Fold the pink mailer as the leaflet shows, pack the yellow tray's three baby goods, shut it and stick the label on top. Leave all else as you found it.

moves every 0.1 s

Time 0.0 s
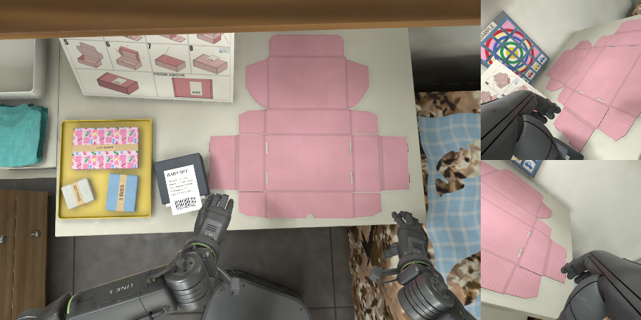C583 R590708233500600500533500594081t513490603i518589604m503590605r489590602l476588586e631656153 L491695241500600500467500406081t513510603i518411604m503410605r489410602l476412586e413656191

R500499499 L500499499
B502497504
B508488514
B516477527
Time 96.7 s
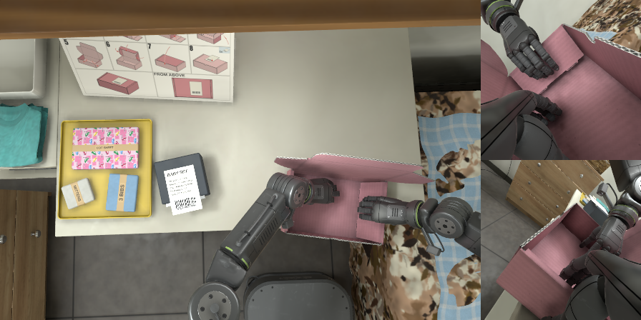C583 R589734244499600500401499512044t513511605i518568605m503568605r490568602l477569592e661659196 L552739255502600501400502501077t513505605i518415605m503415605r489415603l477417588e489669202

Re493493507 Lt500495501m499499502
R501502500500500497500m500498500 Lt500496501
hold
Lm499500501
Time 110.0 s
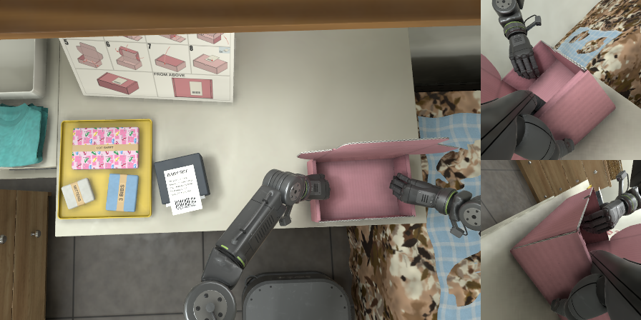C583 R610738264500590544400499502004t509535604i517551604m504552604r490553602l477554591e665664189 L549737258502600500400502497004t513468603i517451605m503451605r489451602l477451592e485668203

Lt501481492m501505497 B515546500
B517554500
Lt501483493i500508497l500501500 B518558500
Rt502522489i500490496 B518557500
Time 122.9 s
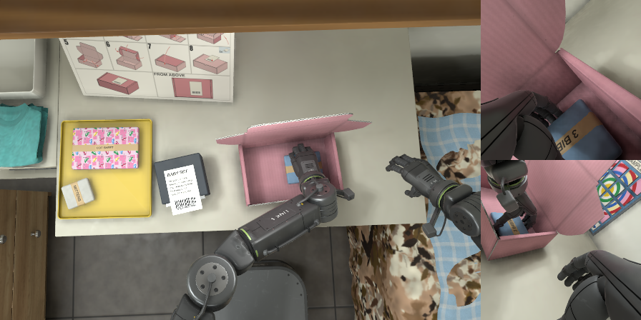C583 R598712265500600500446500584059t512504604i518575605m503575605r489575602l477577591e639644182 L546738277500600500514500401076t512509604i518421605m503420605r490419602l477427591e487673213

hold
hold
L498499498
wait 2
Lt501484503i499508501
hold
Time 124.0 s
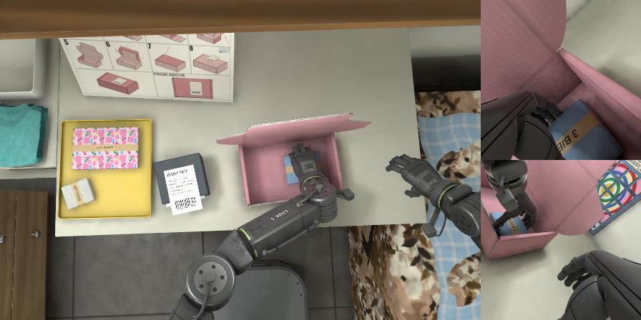C583 R598712265500600500446500584059t512504604i518575605m503575605r489575602l477577591e639644182 L546738276500600500514500401077t513509604i518420605m503420605r490419602l477427591e487673213

L499493499t500501499i500498500m500498500r500498500l500498500
L499487499t500502499i500498500m500497500r500497500l500497500
L499479498t500503498i500497500m500497500r500496500l500497500
L499463498i500495500m500495500r500494500l500496499
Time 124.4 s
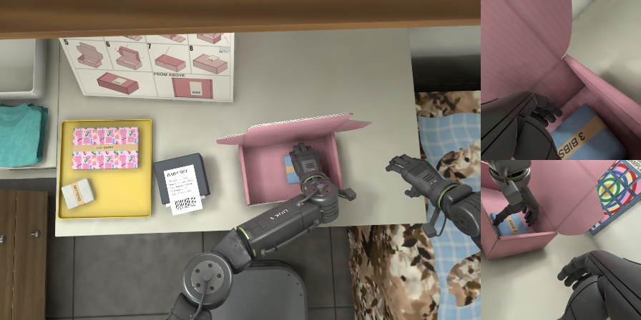C583 R598712265500600500446500584059t512504604i518575605m503575605r489575602l477577591e639644182 L546735277500600501514501401081t512512602i518418605m503417605r490417602l477424591e485671214

L497449498t500501499i500494499m500494500r500495500l500493497
L490442497500499500500t500499501r500496500l500491496e479471515
L480445495t501498502i500497500e473465517
L464461492500498500500t501496502l499495497e458466515
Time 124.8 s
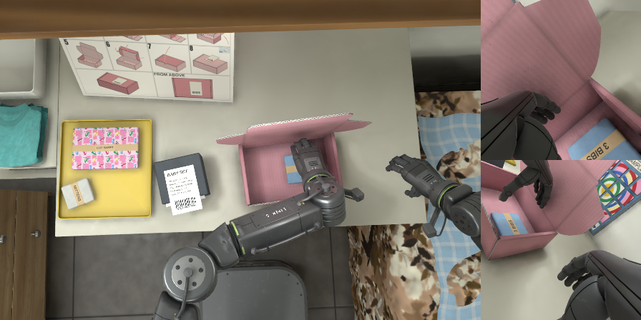C583 R598712265500600500446500584059t512504604i518575605m503575605r489575602l477577591e639644182 L543716276500600501515501401081t512513602i518411604m503411605r490411602l477415587e477662219

L449478490499497500500t500498501e449466512
L439492488499496500500e443465507
L436497487499496500500i500501500e447461503
R499499499 L435499487499496500500e450459499
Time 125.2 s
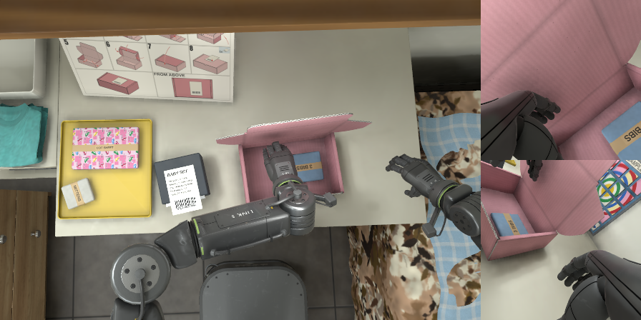C583 R598712266500600500446500584059t512504604i518575605m503575605r489575602l477577591e639644182 L524710272501600502518501402081t513511603i518411604m503411605r490410602l477415587e458649222

L435500487499496501500e455457494
L435500487499496501500e456463490
L435500487499496500500e453475486
L435500487499496500500e449488482
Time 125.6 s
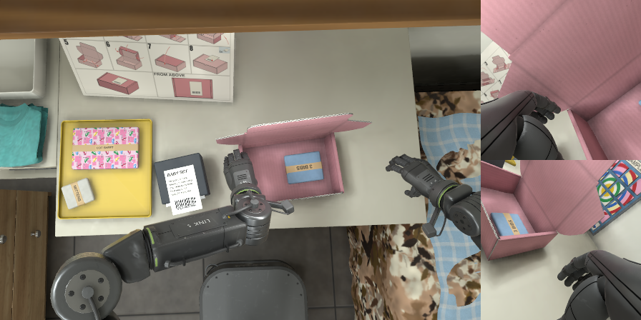C583 R598712265500600500446500584059t512504604i518575605m503575605r489575602l477577591e639644182 L502710268500600502523502403081t512511603i518411604m503411605r490410602l477415587e441636219

L434501487499496500500e450493479
L434501488499496501500
L435501488499496500500
L436501490499497500500
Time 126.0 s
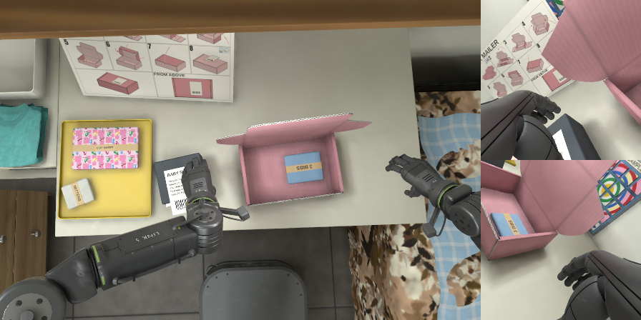C583 R598712266500600500446500584059t512504604i518575605m503575605r489575602l477577591e639644182 L479710263501600501527501404081t512511603i518411604m503411605r490410602l477415587e423635210

L436501492499497500500
L436502495
L436502495500498501500
L436503495500498501500
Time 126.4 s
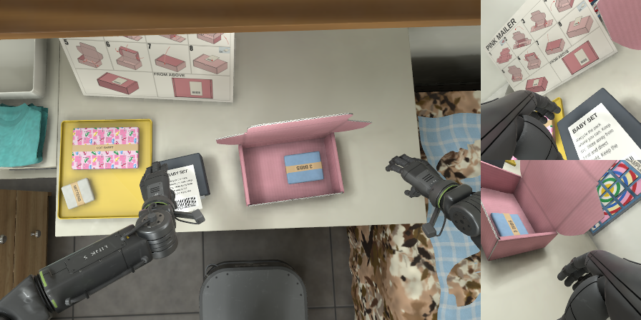C583 R598712265500600500446500584059t512504604i518575605m503575605r489575602l477577591e639644182 L456711261501600500530500405081t512511603i518411604m503411605r490410602l477415587e407636197

L436502495500497500500
L436502496500497500500
L436502496
L436502496500498501500
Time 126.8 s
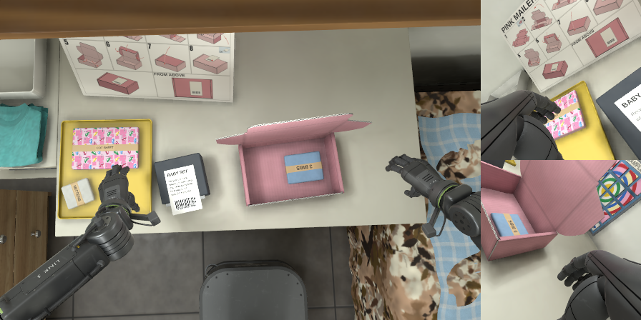C583 R598712265500600500446500584059t512504604i518575605m503575605r489575602l477577591e639644182 L436712260501600500532500405081t512511603i518411604m503411605r490410602l477415587e397639182

L436502495500498501500
L436502495500497500500
L436502495
L436502496500497500500
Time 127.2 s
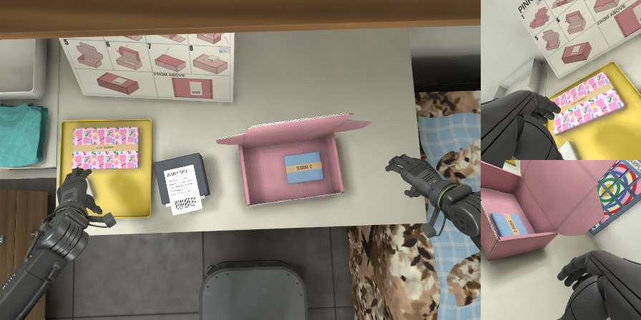C583 R598712265500600500446500584059t512504604i518575605m503575605r489575602l477577591e639644182 L411713258501600500535500406081t512511603i518411604m503411605r490410602l477415587e391641170

L440502496
L458501497501498501500
hold
L495499499
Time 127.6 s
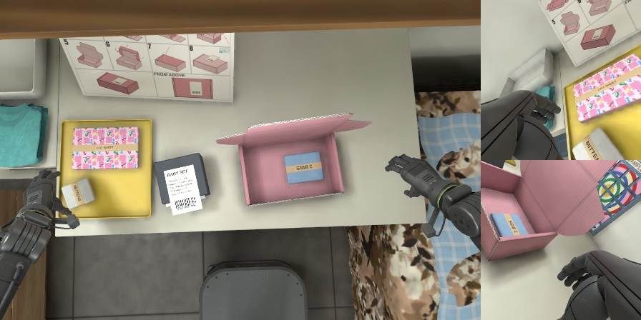C583 R597712265500600500446500584059t512504604i518575605m503575605r489575602l477577591e639644182 L394714257501600500537500407081t512511603i518411604m503411605r490410602l477415587e390643165

hold
hold
hold
hold
L501500499
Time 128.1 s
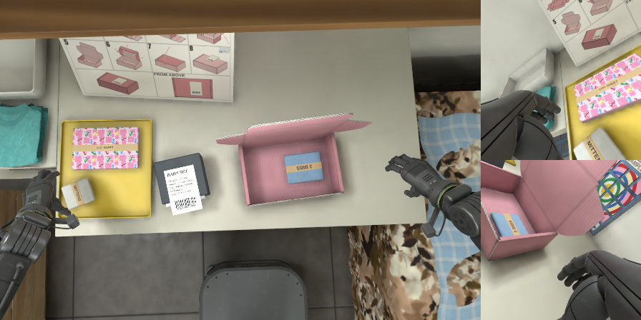C583 R597712265500600500446500584059t512504604i518575605m503575605r489575602l477577591e639644182 L394714257500600501537500407081t512511603i518411604m503411605r490410602l477415587e390643165

L502500499
hold
hold
hold
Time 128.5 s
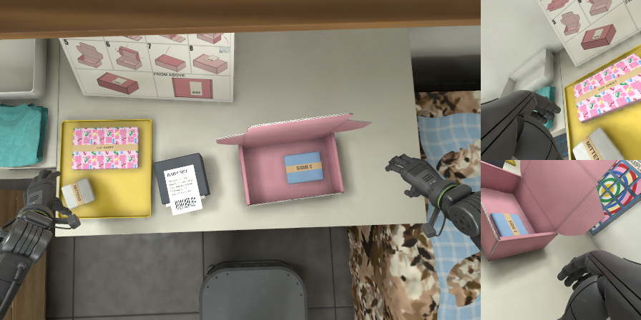C583 R597712266500600500446500584059t512504604i518575605m503575605r489575602l477577591e639644182 L394714257500600501537501407081t512511603i518411604m503411605r490410602l477415587e390643165

L500519500t500498501m501503500r500502500l500501501
L499539501t500496501i500502501m501505500r500505500
L499554501t500496501
L499554500t500496501
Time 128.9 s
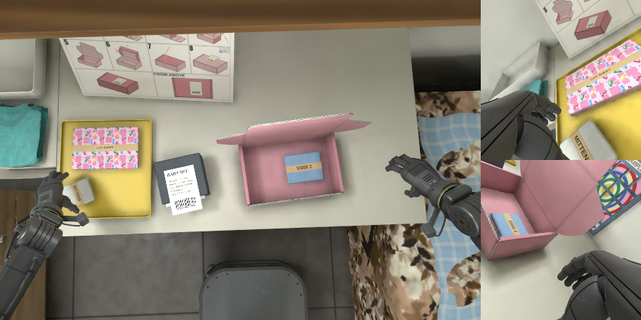C583 R598712266500600500446500584059t512504604i518575605m503575605r489575602l477577591e639644182 L394727258500600500537500407081t512508604i518413605m504415605r490415602l477416588e391645170

L500541499i500503501
L500526498t500497501i500504501m500501500
L500515499t500489502i500508502m500504500
L500511499t501500500i500501500m499500500
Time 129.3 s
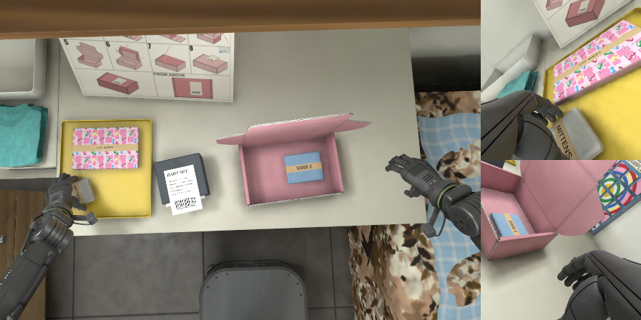C583 R597712265500600500446500584059t512504604i518575605m503575605r489575602l477577591e639644182 L394737258500600500537500407069t513500606i518419606m504418605r490415602l477416588e393649175

L500507499500500500500t500503499
Lm500498500
hold
hold
Lt500495500i500505500m500506500r500505500l500503501
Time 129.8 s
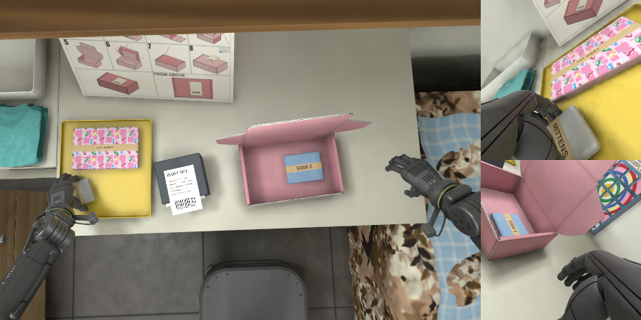C583 R597712265500600500446500584059t512504604i518575605m503575605r489575602l477577591e639644182 L394739258500600500537500407077t513505605i518416605m503416605r490415602l477416588e393650176

Lt500489500i500511500m500512500r500511500l500508503
Lt500489500i500511500m500512500r500512500l500507503
Lt500491499i500508499m500505500r500505500l500503502
Lt500498500i500499500m500499500r500499500l500504501
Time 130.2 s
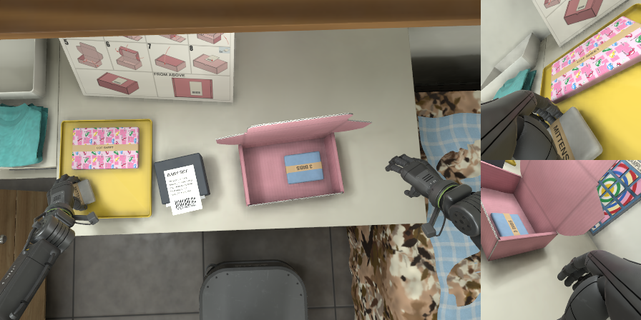C583 R598712265500600500446500584059t512504604i518575605m503575605r489575602l477577591e639644182 L394739258500600500537500407062t513499604i518426605m503425605r490425602l477423591e393650175

Lt500492501i500500501m500499500r500499500
Lt500487501i500503501m500502500
Li500506500
L500496499i500507500m500505500l499499499
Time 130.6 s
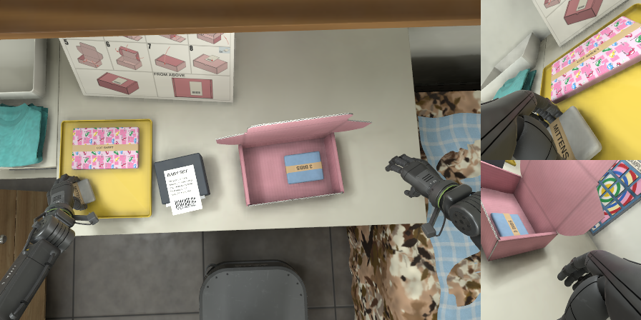C583 R598712265500600500446500584059t512504604i518575605m503575605r489575602l477577591e639644182 L394739258500600500537500407061t513497605i518424606m503423605r490423602l478429593e393650175

L500489499t499489500r500502500l499498499
L500475499l499498499
L500458499
L505446500500501500500
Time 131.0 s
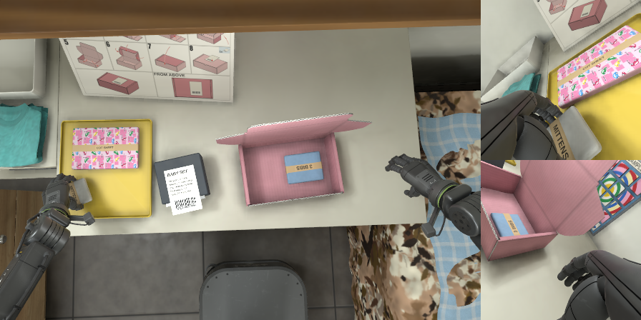C583 R597712266500600500446500584059t512504604i518575605m503575605r489575602l477577591e639644182 L394731258500600500537500407061t513497605i518424605m503424605r490423602l478430593e392647172

L513442500
Re500500501 L527451501500502500500e497486492
L542468501500504500500e502490504
L555484502500505500500e505493514
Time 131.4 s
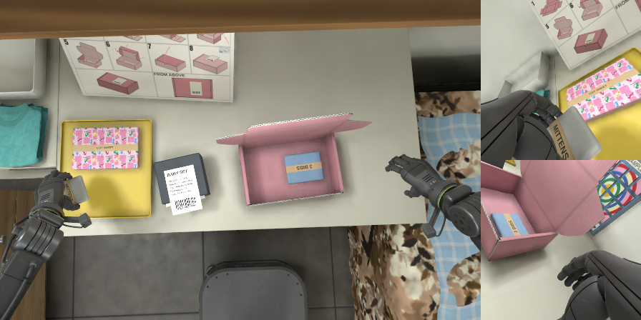C583 R597712265500600500446500584059t512504604i518575605m503575605r489575602l477577591e639644182 L400715258500600501536501407061t513497605i518424605m503424605r490423602l478430593e390643168

L561494503500506500500e508495522
L563498503500505500500
L563499503500505499500
L563500502500505499500
